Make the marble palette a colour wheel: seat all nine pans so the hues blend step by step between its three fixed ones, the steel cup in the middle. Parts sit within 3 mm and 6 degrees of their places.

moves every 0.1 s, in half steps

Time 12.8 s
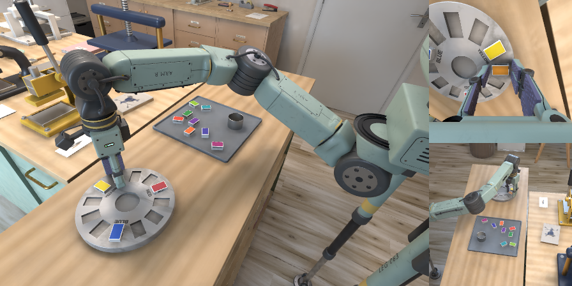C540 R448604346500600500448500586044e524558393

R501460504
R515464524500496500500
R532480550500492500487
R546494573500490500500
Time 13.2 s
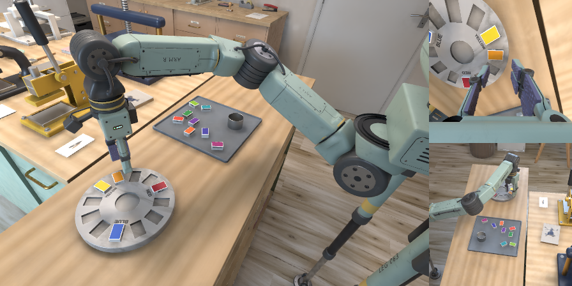C540 R452598354499600500445500584041e529554396

R553498583500488500500
R555498589501486499500
R554500587500484497500
R555500586499484499500
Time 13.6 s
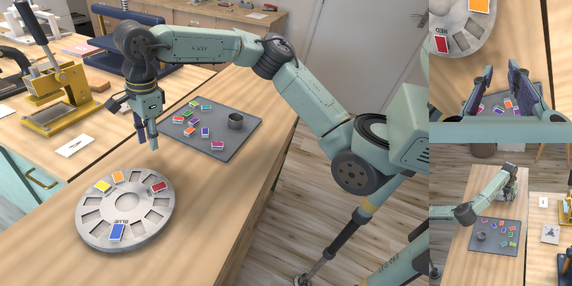C540 R465598373499600500436500577031e543554411

R557500587500486500500
R555500589501486499500
R554500587500484497500
R555502589500484497500
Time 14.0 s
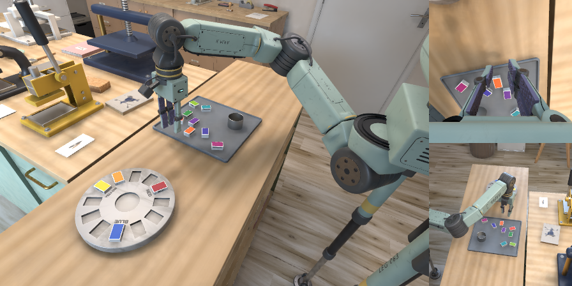C540 R477598392499600499428500569031e558556422

R555500589501486499500
R553500583501486499500
R546500573500488500500
R536502557500490500500
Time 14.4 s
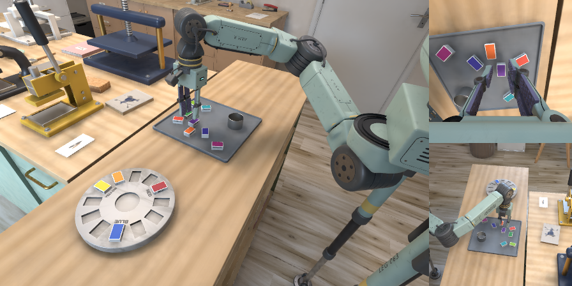C540 R488598409499600500421500562031e572559429

R526502541501492499500
R514502523
R504502507
hold
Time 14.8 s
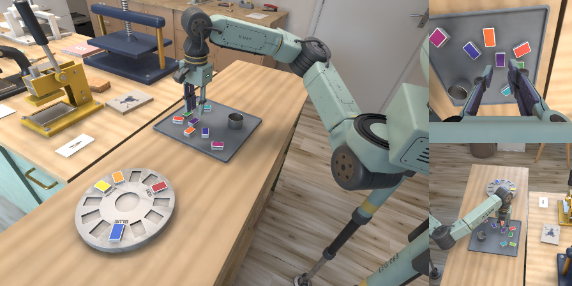C540 R491598413500600500420500559031e577560430

hold
R499520499
R499540499
R500540500
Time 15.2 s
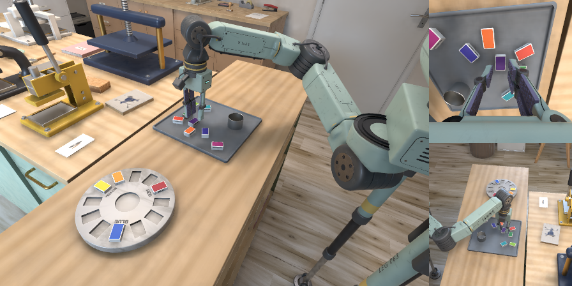C540 R491603413500600500420500560031e577562431

R500528500
R501518499
R500512500
hold
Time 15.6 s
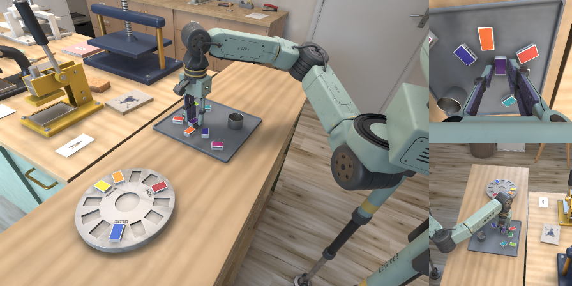C540 R491607413500600500420500560031e577564432

hold
R500498500500500500488
hold
hold
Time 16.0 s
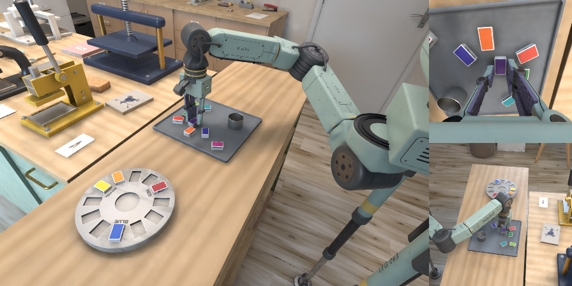C540 R491607413500600500420500560022e577564432

hold
hold
hold
R500480500
R499458496500502500500
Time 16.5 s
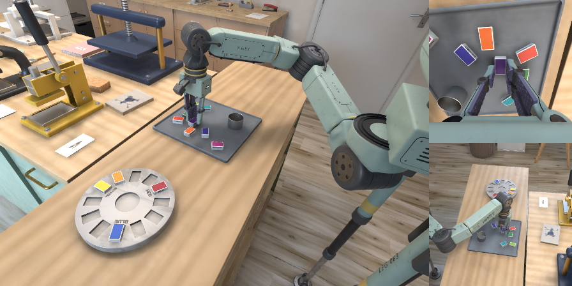C540 R491606413500600500420500560021e577564431

R496452473500512500500
R492458449500522500500
R487470421500534500500
R485484401500542500500
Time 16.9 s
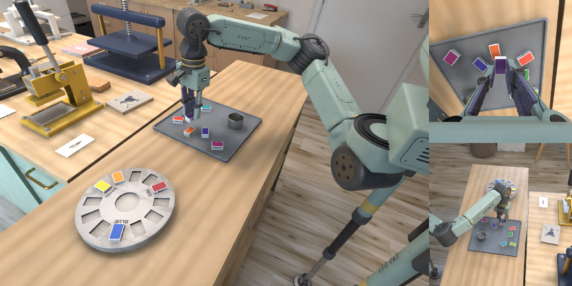C540 R489597402500600500430500572021e573557428

R485496392500546500500e458480477
R483498388499548501500e447492477
R482500387499550501500e442490472
R483500388497550500500e437496469
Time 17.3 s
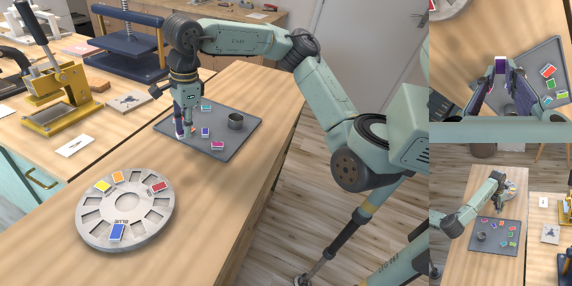C540 R485596381499600500455499589021e562553422

R485500389499548499500e435498465
R483500391500548500500e428506461
R482500389499550501500e430502454
R482500389499550501500e430506451
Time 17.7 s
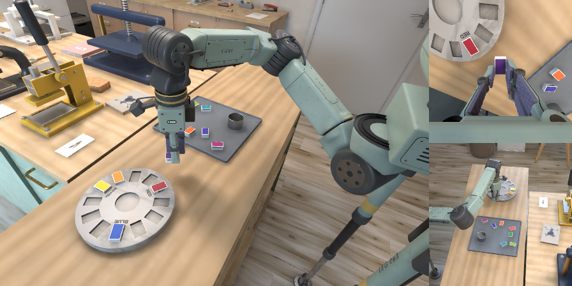C540 R481596354500600500495500600021e547553413

R483500391500550500500e432502444
R483502391499548501500e432508438
R485506398499546501500e442504437
R486512405499542501500e451498438
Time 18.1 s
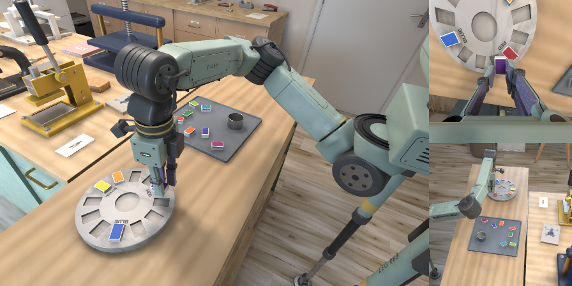C540 R477597330500600500531500595021e532554400

R490518435499532501500e464508460
R494524459499524501500e471526478
R497518483500514500500e483524494
hold
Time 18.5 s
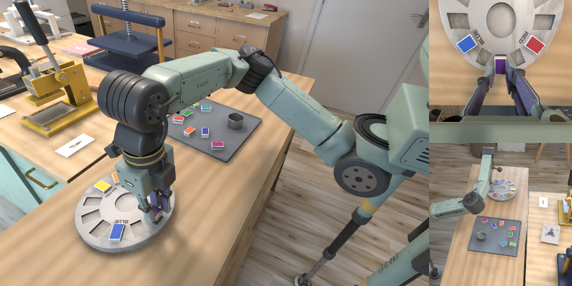C540 R476600320500600500548500588021e525557393

hold
hold
R499508501
R499516501499500499500
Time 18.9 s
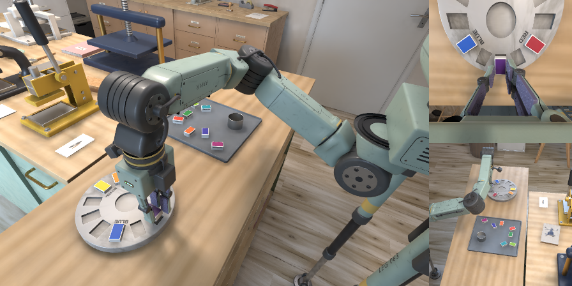C540 R476601320500600500548500587021e525557393

R501516501
R501514501
R500512500
R500510500
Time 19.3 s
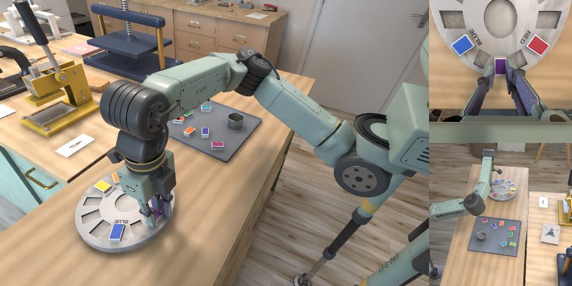C540 R476604320500600500549500587021e525559394

hold
hold
hold
R500500500500500500505
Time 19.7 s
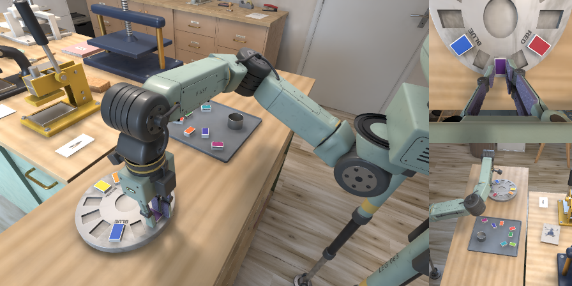C540 R476605320500600500549500587021e525559394

hold
hold
hold
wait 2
R500478500
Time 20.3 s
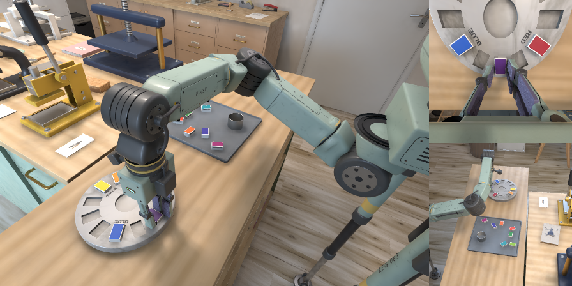C540 R476605320500600500549500587027e525559394

R501460504500502500500
R515464527500510500500
R526480556500522500517
R538490577500534500500
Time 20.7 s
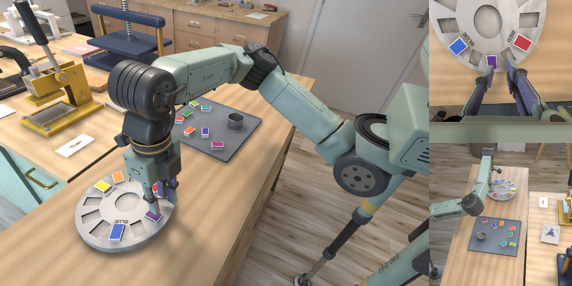C540 R478599324500600500553500585027e530555399

R547496591500542500500
R551498598500546500500
R549500597500548500500e582500568
R549500597501550499500
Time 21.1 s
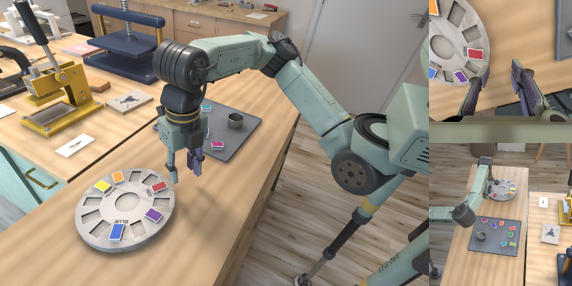C540 R488598344499600500577501564044e547554414

R549500597500550497500
R550500594500548497500
R549500597501548499500
R547500591501546499500
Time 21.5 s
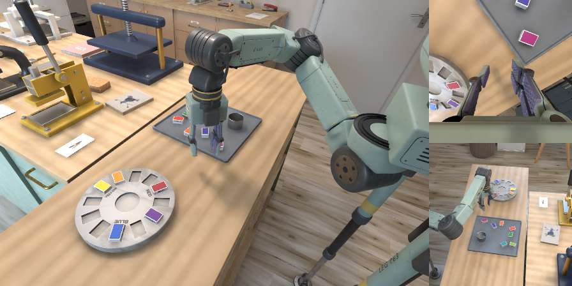C540 R501598367499600500596501527044e569553425

R543502581500542500500e582508527
R533504563500532500500
R522504546500522497500
R511502523501512499500
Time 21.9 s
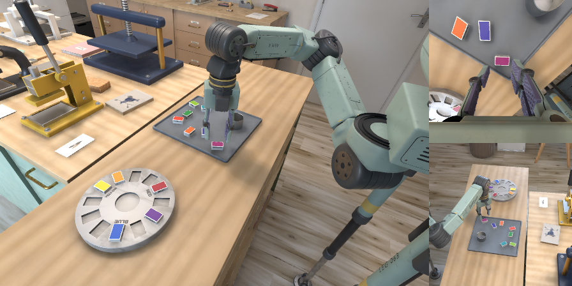C540 R508598382499600499600501502044e584555429

R503500509501504499500
hold
hold
R499520499
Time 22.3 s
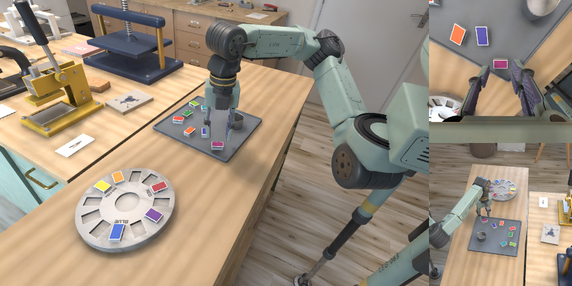C540 R509598383500600500600500500044e584555429

R499536499
R499536499
R500528500
R500518500
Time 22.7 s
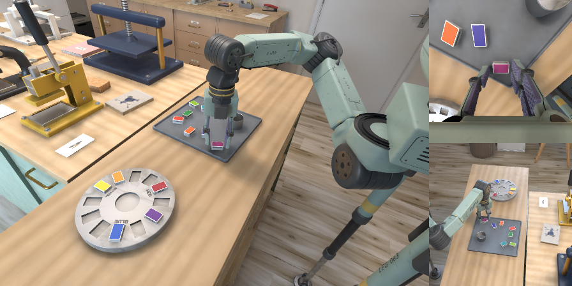C540 R508605382500600500600500500044e584557430

R500510500
hold
R500502500
R500500500500500500487
